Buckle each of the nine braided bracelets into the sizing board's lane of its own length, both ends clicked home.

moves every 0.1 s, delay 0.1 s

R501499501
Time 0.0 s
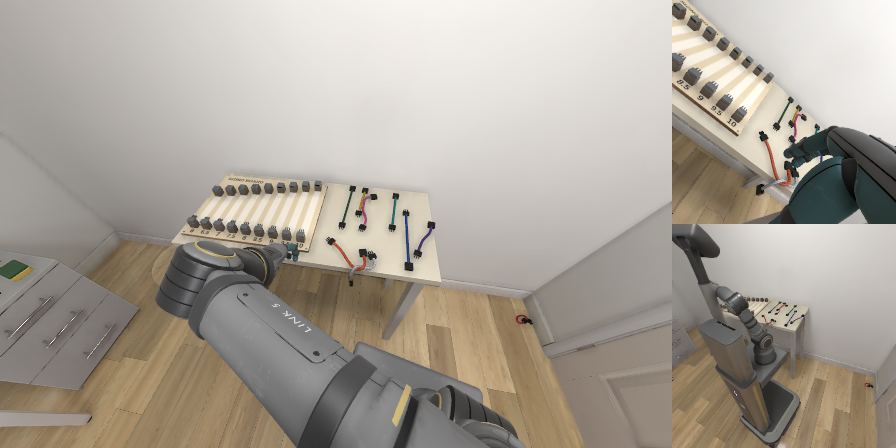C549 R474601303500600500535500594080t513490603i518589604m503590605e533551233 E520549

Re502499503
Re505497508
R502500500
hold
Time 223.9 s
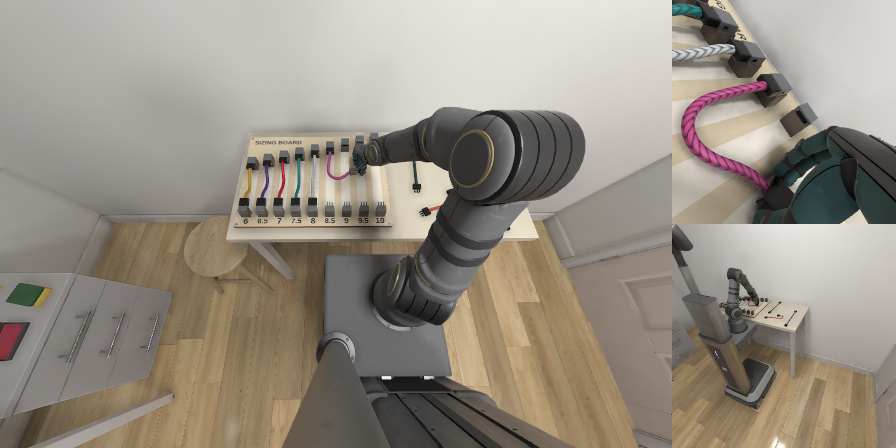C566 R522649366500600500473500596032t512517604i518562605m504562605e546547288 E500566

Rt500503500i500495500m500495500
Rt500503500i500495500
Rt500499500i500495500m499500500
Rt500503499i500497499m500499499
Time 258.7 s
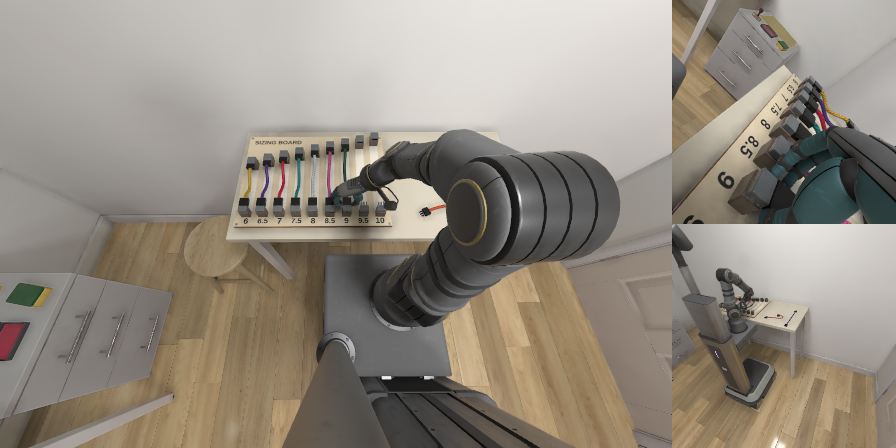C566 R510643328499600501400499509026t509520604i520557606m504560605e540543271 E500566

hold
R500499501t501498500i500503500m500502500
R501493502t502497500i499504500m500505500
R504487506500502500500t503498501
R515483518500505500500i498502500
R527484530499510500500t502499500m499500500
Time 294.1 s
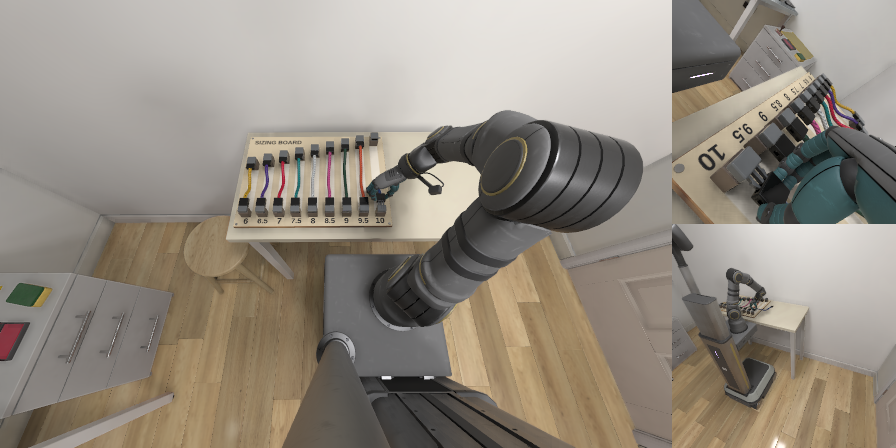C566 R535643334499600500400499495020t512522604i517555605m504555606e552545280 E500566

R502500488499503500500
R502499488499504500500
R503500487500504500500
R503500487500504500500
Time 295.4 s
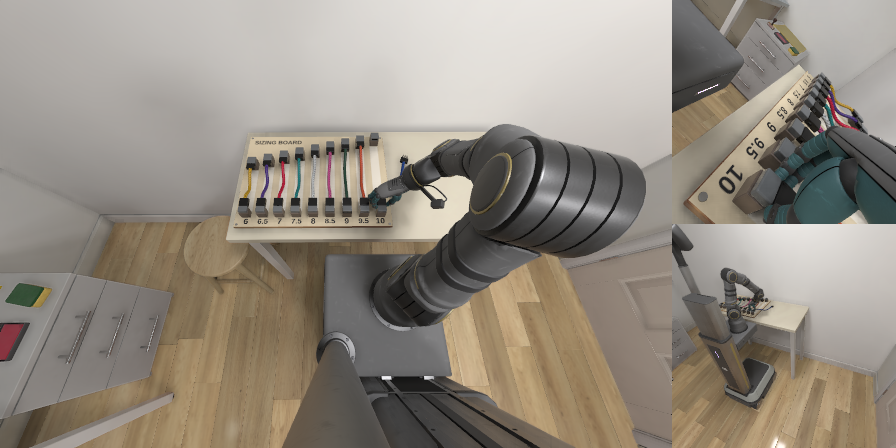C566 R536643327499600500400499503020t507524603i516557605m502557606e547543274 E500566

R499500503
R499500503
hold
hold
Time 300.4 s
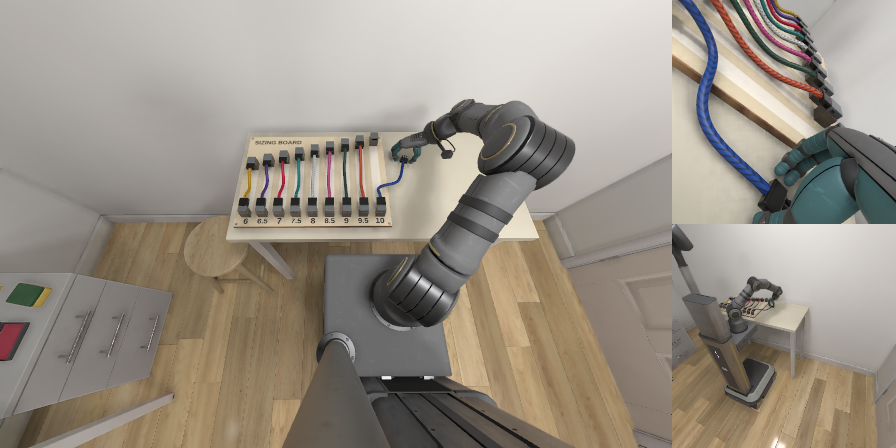C566 R560652376500600500404500530036t512515604i517564605m503564605e571566305 E500566

hold
Rt500504500i500496500m500495500
Rt500504500i500496500m500495500
Ri500496500m500495500
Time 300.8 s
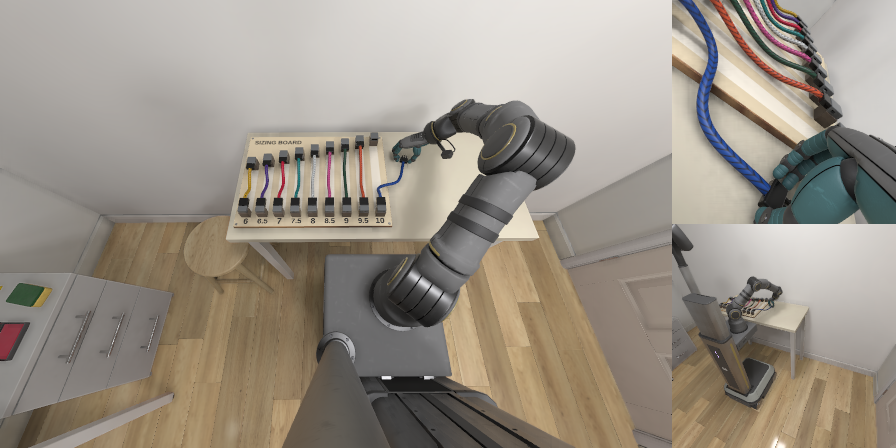C566 R560652376500600500404500530026t512519604i517559605m503558605e571566305 E500566

Rt500504500i500496500m500495500
Rt500499500i500496500m500501500
Rt500503500i500499500m500499500
Rt501511498i500496499m501496499
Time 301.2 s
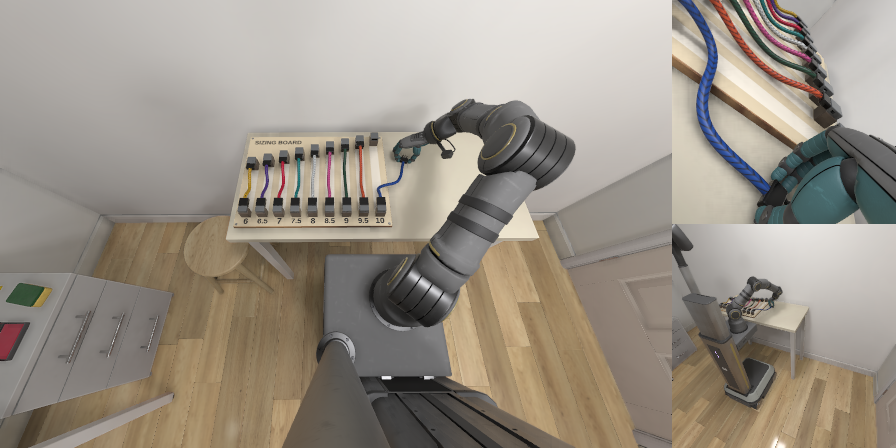C566 R560652376500600500404500530024t512519605i517556605m503556606e571566305 E500566

Rt502518495i500492497m501494498
Rt502519494i500489496m500493497
Rt502519494i500488496m500491497
hold
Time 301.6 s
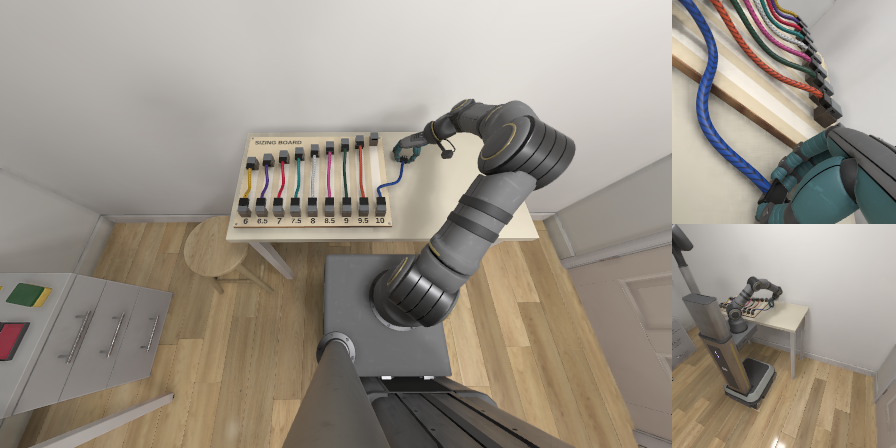C566 R560652376500600500404500530021t513522604i518555605m503555605e571566305 E500566

hold
R500495501500499500500t501519494
R497489502500498500500
R487481505500493500500
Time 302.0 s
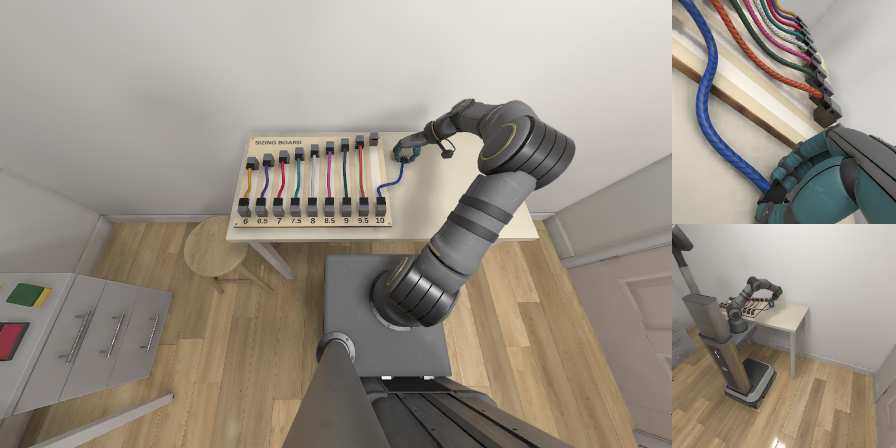C566 R560652376500600500404500529020t513522604i518555605m503555606e571566305 E500566

R475478508500488500500
R462480511500483501500
R455484513500481501500
R453490513500483501500
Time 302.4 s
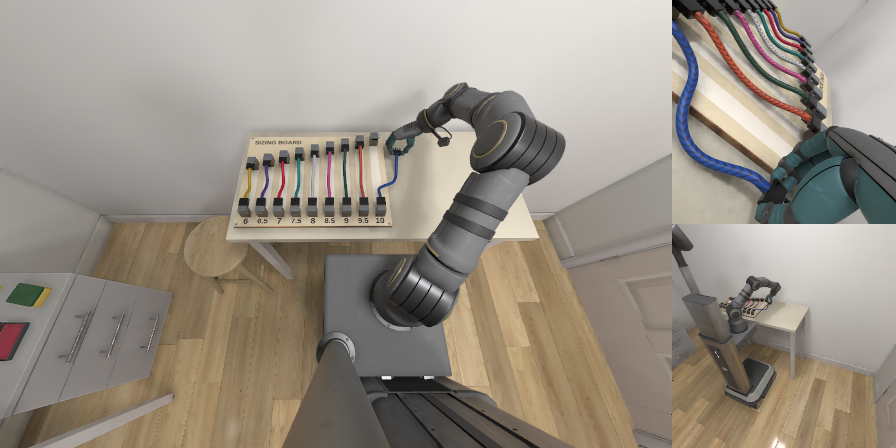C566 R551645379500600500401500515020t513522604i518555605m503555606e568566307 E500566

R456494512500486500500
R467498509500491500500
R477499506
R488499503
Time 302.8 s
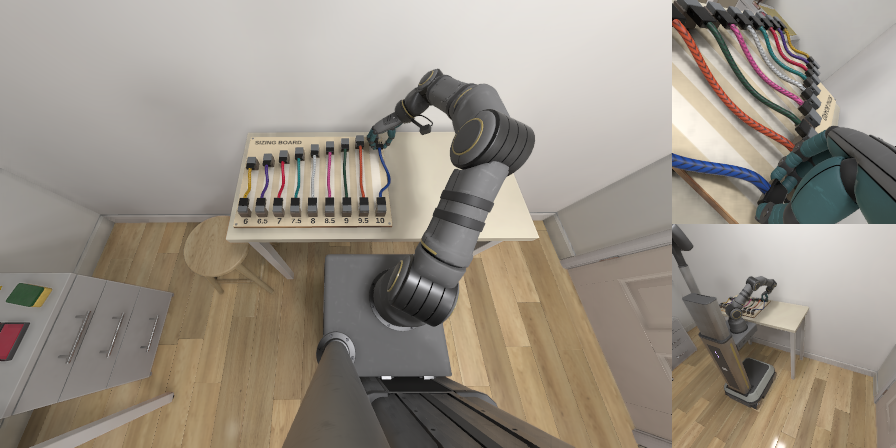C566 R537643383500600500400500500020t513522604i518555605m503555606e563569312 E500566

hold
hold
hold
R500500503501499500500t501522493i499487496m500491496
R500500506t502526491i499484495m501489496
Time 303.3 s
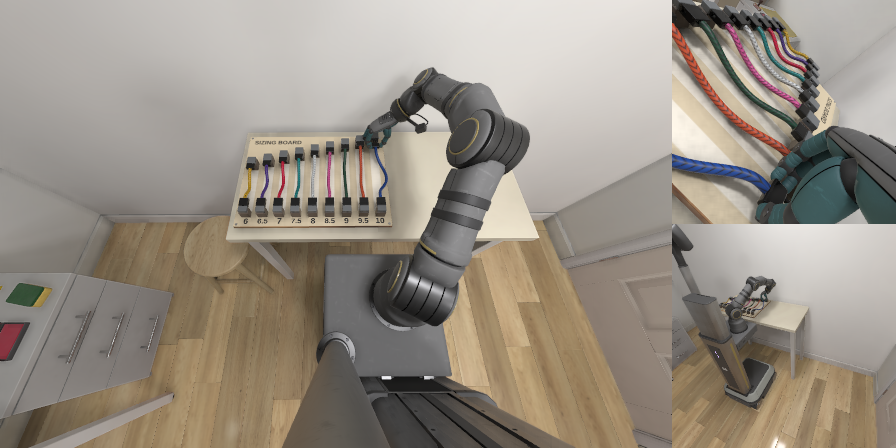C566 R535643384500600500400500499020t513522604i518555605m503555606e561570313 E500566

R500500510t502526490
R500500511
R501500512500499500500
R501500512501498500500
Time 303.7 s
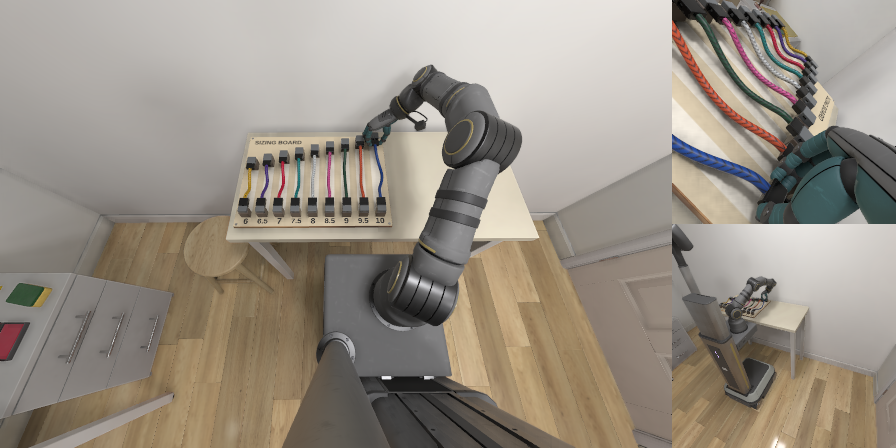C566 R535643386500600501400500498020t513522604i518555605m504555606e561572315 E500566

R502500512501497500500
R502500512501496500500
R503500513
R503501513501497500500t498525491i499483494m499489495
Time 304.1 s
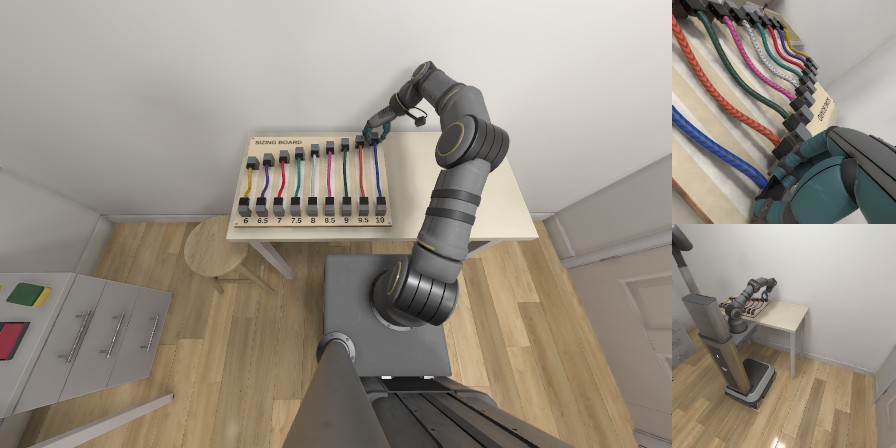C566 R535642390499600501400499494020t517523604i518556605m505555606e560576319 E500566

R503501511t498525490
hold
hold
hold
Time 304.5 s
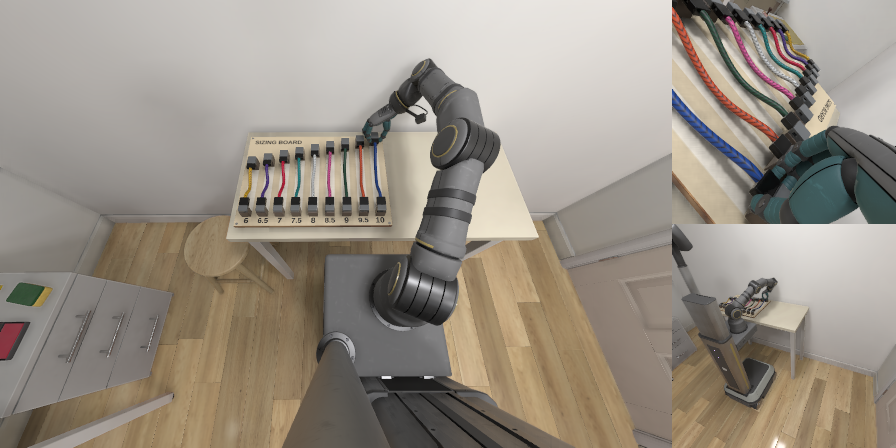C566 R536642392499600501400499491019t521524604i519556606m504555605e560579321 E500566

hold
R502501503
R501501501
R500501498
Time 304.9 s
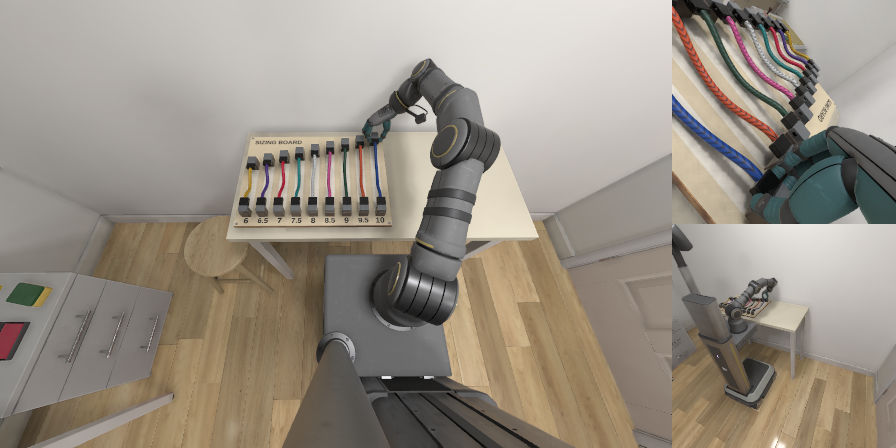C566 R535642391499600501400499491019t521524604i519556606m503555605e560579321 E500566

R500501497
R500500497
hold
hold
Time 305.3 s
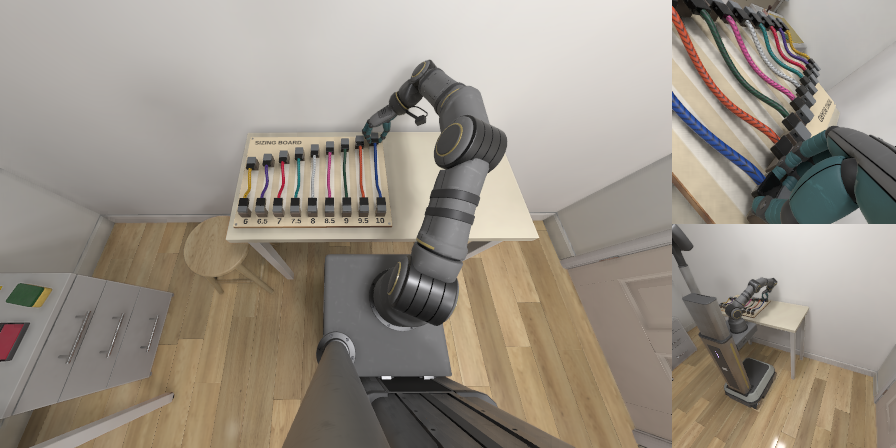C566 R535642390499600502400500492019t519523604i518556605m503555605e560577319 E500566

hold
Rt499519494i499487496m501492498
Rt499507498i500495499m500497499
Rt500499500i500501500m500501500
Rt500499500
Rt500499500i500502500m500502500
R500500500t500498500i500502500m500502500
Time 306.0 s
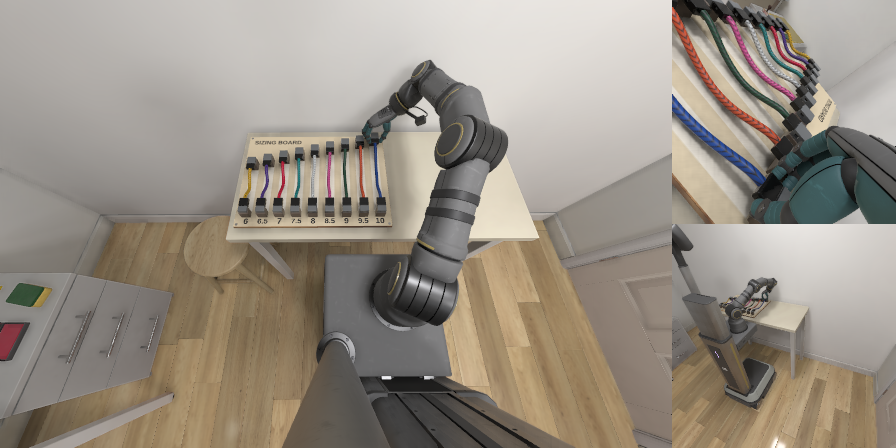C566 R535642390499600502400500492023t519521604i518557606m503556606e560577318 E500566

Rt500497500i500504500m500504500
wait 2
Rm500503500
R500499500t499498500i500502500m500506500
R500494500t497497500i500502500m500508500
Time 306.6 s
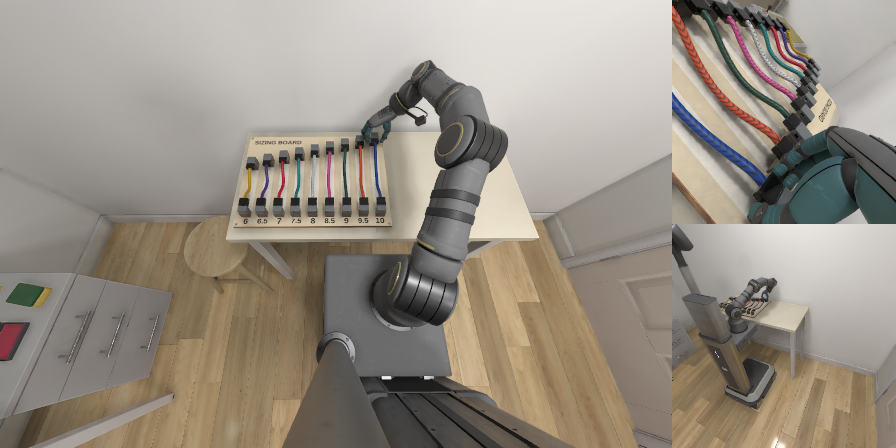C566 R535643390499600502400500492029t518518604i518562606m503558605e560577318 E500566

R499485500t496498500m500508500
R499470500499500499500t496493500i500506500m501513500
R500457500t497488500i500511500m501511500
R501450500t498484500i499516499m500513500
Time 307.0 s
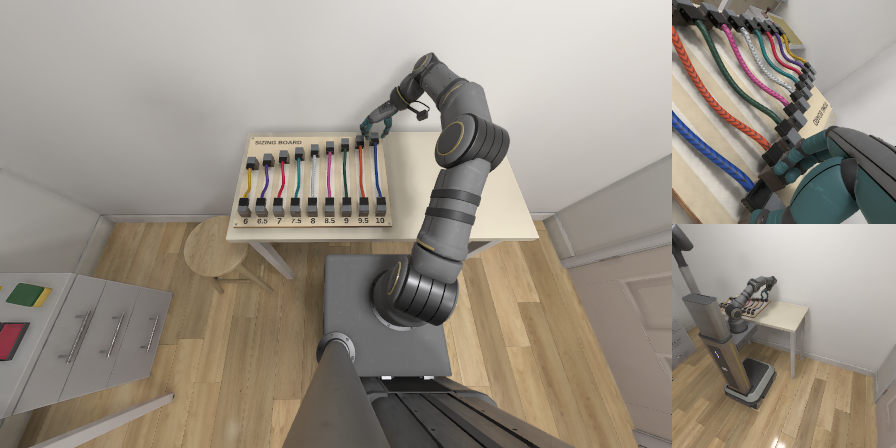C566 R535636390500600501400500492042t514513604i518566606m503570605e560575318 E500566

R502451499t499484500i499518499m500514500
R502461499t499484499i500513499m500514500
R502473499m500510500
R501486499t500494499i500504499
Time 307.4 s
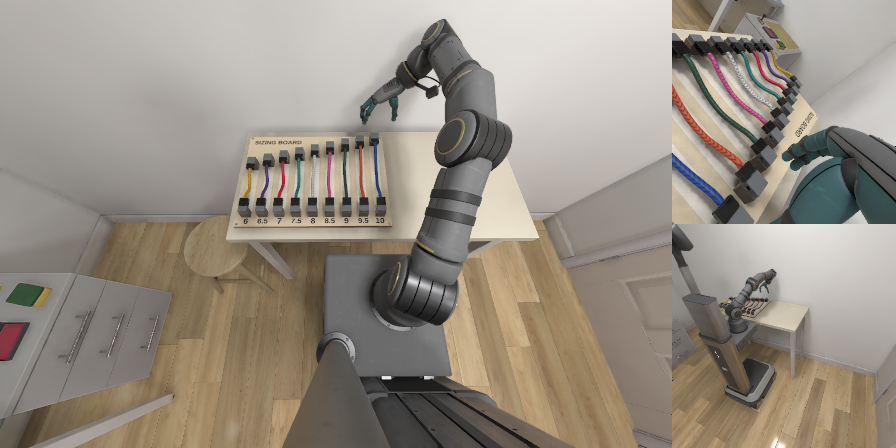C566 R535622389500600501400500492076t513496604i518585605m503585605e558572316 E500566

hold
hold
Ri500501500
hold
hold
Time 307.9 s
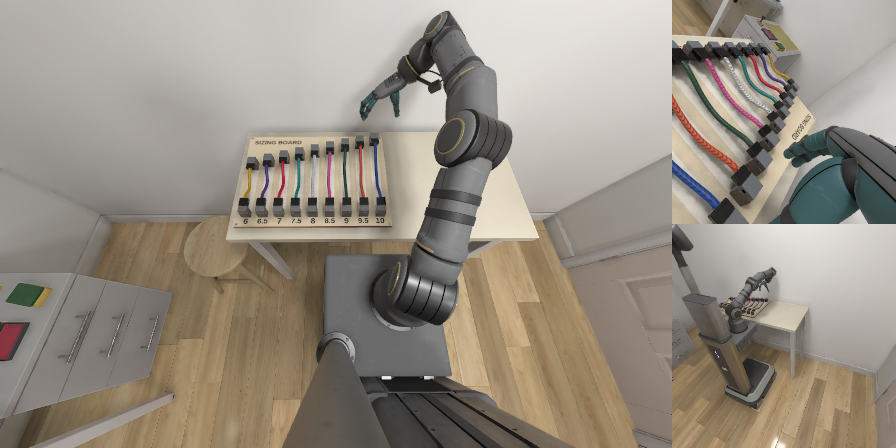C566 R535619389500600501400500492080t513490603i518589604m503590605e558572316 E500566

hold
hold
hold
hold
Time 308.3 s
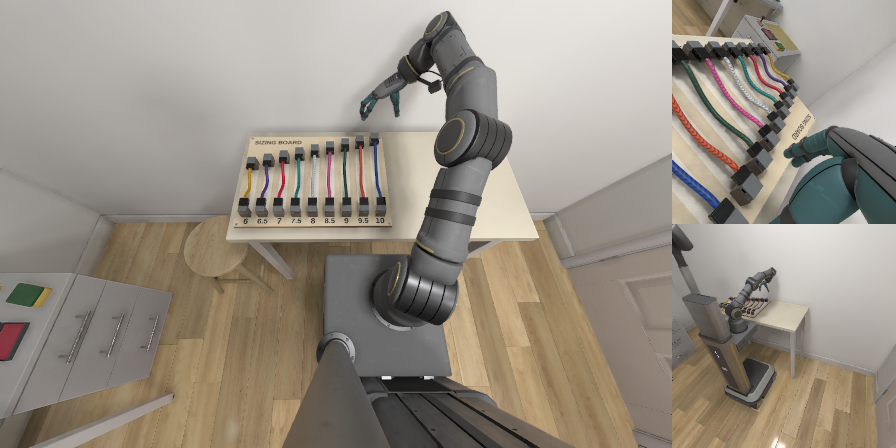C566 R536619389500600501400500492080t513489603i518589604m503590605e558572316 E500566

hold
hold
hold
hold
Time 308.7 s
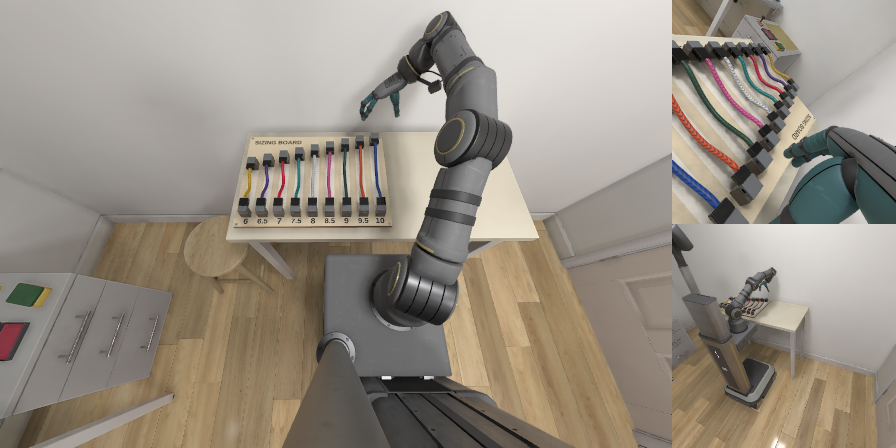C566 R536619389500600501400500492080t513489603i518589604m503590605e558572316 E500566

done
